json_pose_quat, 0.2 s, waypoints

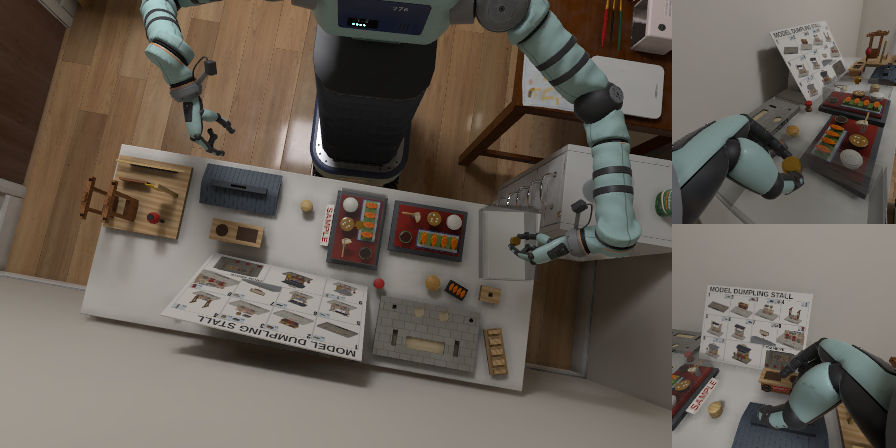R 389 -311 246, 17 64 -75, 97 -26 0, 26, tips 13 12 104, 12 66 105, 5 36 62. L 526 377 151, -33 -47 -82, -83 56 1, 8, tips 12 -24 104, 13 -53 105, 6 -37 56. Base. Camera 675 -34 1184, -14 -1 -99, -11 99 0
{"right": {"position": [0.389, -0.311, 0.246], "rotation": [0.218, -0.741, -0.569, -0.283], "gripper": 0.026, "thumb": [0.013, 0.012, 0.104], "index": [0.012, 0.066, 0.105], "middle": [0.005, 0.036, 0.062]}, "left": {"position": [0.526, 0.377, 0.151], "rotation": [0.267, 0.448, -0.842, 0.137], "gripper": 0.008, "thumb": [0.012, -0.024, 0.104], "index": [0.013, -0.053, 0.105], "middle": [0.006, -0.037, 0.056]}, "base": [0.000, 0.000, 0.000]}

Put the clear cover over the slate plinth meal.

{"right": {"rotation": [0.218, -0.737, -0.573, -0.284]}, "left": {"position": [0.524, 0.371, 0.186], "rotation": [0.258, 0.508, -0.806, 0.161], "gripper": 0.000, "thumb": [0.014, -0.037, 0.100], "index": [0.015, -0.040, 0.101], "middle": [0.006, -0.037, 0.054]}, "base": [-0.001, 0.000, 0.000]}
